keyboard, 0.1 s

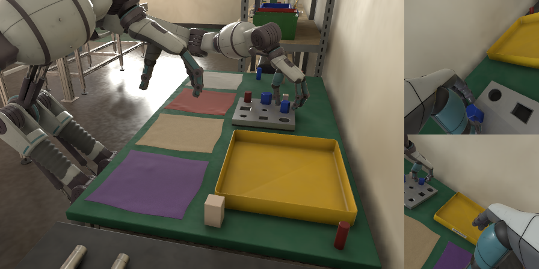R -83 268 770, 0 100 0, 97 0 -23, 119, tips 21 -13 152, 30 130 154, 6 130 155. L 307 441 1077, 0 100 -2, -80 1 60, 42, tips 22 -26 153, 30 -89 155, 5 -89 155. Base. Camera 1303, 0 47 88, 100 0 0

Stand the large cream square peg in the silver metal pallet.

R> d2 f2 s3 x6 thumb 0 3 0 index 0 -4 0 middle 0 -4 0 L> r7 z3
